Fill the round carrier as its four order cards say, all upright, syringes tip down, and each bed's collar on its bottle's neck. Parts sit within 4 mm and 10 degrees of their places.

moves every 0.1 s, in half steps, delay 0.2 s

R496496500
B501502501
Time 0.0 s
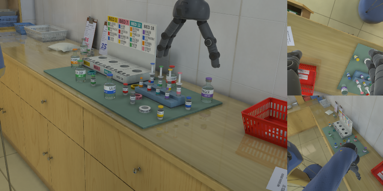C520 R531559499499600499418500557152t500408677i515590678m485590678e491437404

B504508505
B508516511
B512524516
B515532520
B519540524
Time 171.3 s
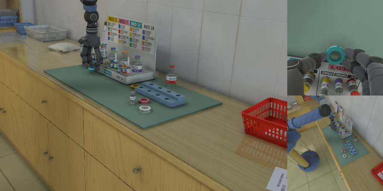C520 R427619688500600500427499569038t500468677i515530678m485527678e449473601

R527412473e455398477
R541410477t500504499m500497499e465428461
R557412482e475452455
R570426498t500505499m500496499e481466477
R580444516e488480508
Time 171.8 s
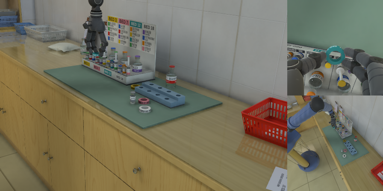C520 R436598682500600500427500568038t500468677i515530678m485527678e440453590

R587472534t500506499i500495499e499498536
R589494549t500505499i500496499e506512554
R585514550t500506499i500495499e512526564
R577522546e512530562
R553520532502502498500e511528548
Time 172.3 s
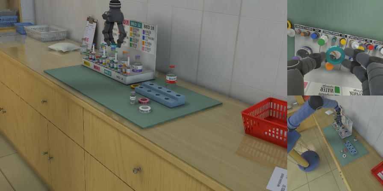C520 R457589688499600500427500568038t500468677i515530678m485527678e437448593

R527514519
R508504506
R500498500t500505498i500496499
Rt500504499m500497500
hold
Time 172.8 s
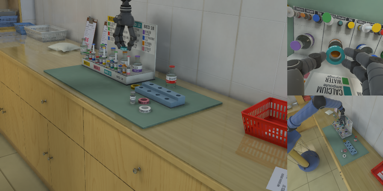C520 R471594696500600500427500569038t500468677i515530678m485527678e439452603

hold
hold
R498502500506500496500
R498506500510500494500
R498510498
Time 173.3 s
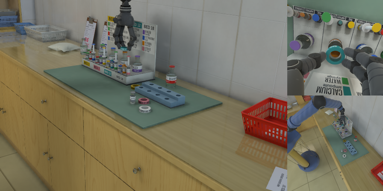C520 R470594696500600501427500569038t500468677i515530678m485527678e439453603

R498512498
R498520500
R498524500
R498528498
R496528498
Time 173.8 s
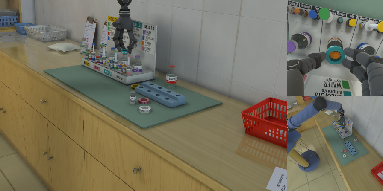C520 R471599697502600504427499569038t500468677i515530678m485527678e441456600

R496522496
R496514498
R496504498
hold
Rt500505499m500496499
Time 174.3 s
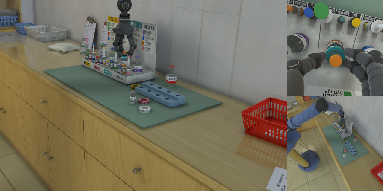C520 R471606696502600504427499569038t500468677i515529678m485527678e443460601

Rt500504499i500497500m500497499
Rt500503499i500498500m500498499
Rt500501500i500499500m500499500
R498498498500498500500t500499500i500501500m500501500
Rt500498500i500502500m500502500
Rt500496500i500503500m500504500
Rt500496500i500504500m500505500
R496494498t500489500i500511500m500514500
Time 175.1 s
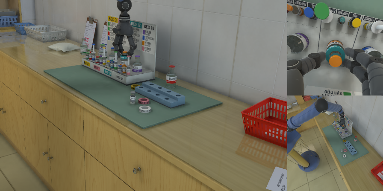C520 R471606696502600504427499568041t500466677i515531678m485528678e443460601

R490484494t500492500m500512500
R482470483e492482492
R479448463e481458477
R478432441498500502500e477450455
R490432422496500502500
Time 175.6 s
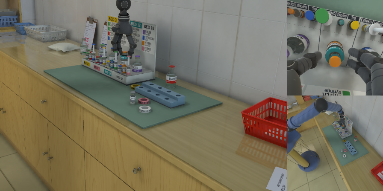C520 R469603695502600504427499568063t500456677i515541678m485542678e442458599

R507444410496500502500
R519462402494500502500
R525478395494500502500e482478443
R529490393494500502500e484482444
R529498391e486488444
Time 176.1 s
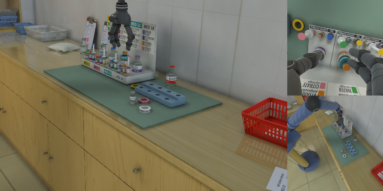C520 R468589677501600503427499568064t500456677i515542678m485543678e436446581

R529506393e488492446
R531512393e487494450
R533516395e489498454
R533520395e491500460
R533520397e493502466
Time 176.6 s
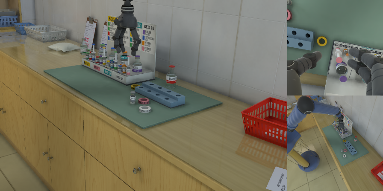C520 R476589648500600501427500568064t500456677i515542678m485543678e430441563

R533522397e493504466
R531524397500502498500e495508468
R533524397
R533524399
R533526399
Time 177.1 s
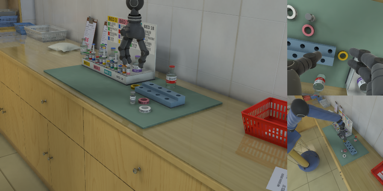C520 R486597617500600500427499568064t500456677i515542678m485543678e426439551

R531528399498500500500
R531530399
R529536403
R527544405
R518554414
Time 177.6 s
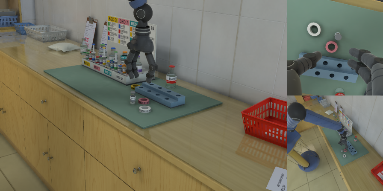C520 R495605589499600501427499568064t500456677i515542678m485543678e425442543

R512562428
R503556456
R497538480
R492518494
hold
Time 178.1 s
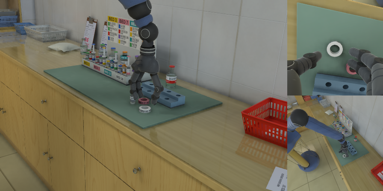C520 R500621569499600501427499568064t500456677i515542678m485543678e429450538

hold
hold
R500498500
hold
hold
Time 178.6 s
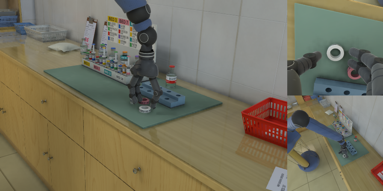C520 R499623568500600500427500568064t500456677i515542678m485543678e429451538

R500498502
hold
hold
hold
R496512500t500505500i500495500m500495500
R496524500
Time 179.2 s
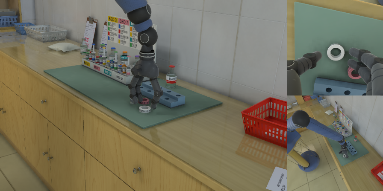C520 R500624568500600500427500568064t500456677i515542678m485543678e430452539

R498524500t500505500i500495500m500495500
R498518500t500506500i500495500m500495500
R498508500500502498500t500506500i500494500m500494500
Rt500506500i500495500m500495500
Rt500506500i500495500m500494500
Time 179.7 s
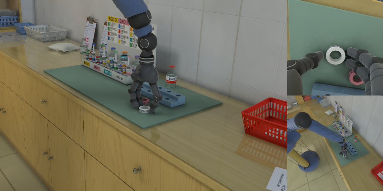C520 R500629568499600500427499568053t500462677i515537678m485537678e432455539

Rt500506500i500494500m500494500
Rt500506500m500494500
Rt500501500m500499500
Rt500501499
R500500498
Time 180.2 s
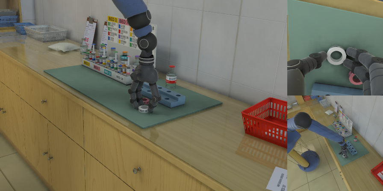C520 R499629568499600500428499569041t500470677i515536679m485531679e432455539

hold
R500498498
R500492498i500493499
R500486500
R500476502t500502499i500499499m500497499
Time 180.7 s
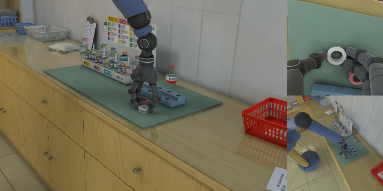C520 R499629568499600501428499569041t500470677i515535679m485531679e432455539

R500468508t500505499i500497499m500495499
R503454524t500506499
R509442542
R508436562m500496499
R504438582
